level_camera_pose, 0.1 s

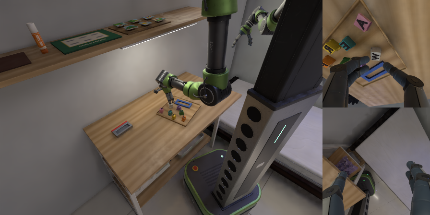R 637 508 1353, 0 100 4, 99 -1 15, 126, tips 0 -75 146, 12 74 147, -12 74 147. L 23 686 887, 23 97 6, -23 0 97, 29, tips 0 24 145, 12 -23 146, -12 -23 146. Base. Camera 757, -4 65 76, 100 6 0
R659627588500600504599499515126t500500500i500500500m500500500 L506671472523597506477500597029t500500500i500500500m500500500 B500500500

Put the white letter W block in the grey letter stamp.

L506675471523597506477500597029
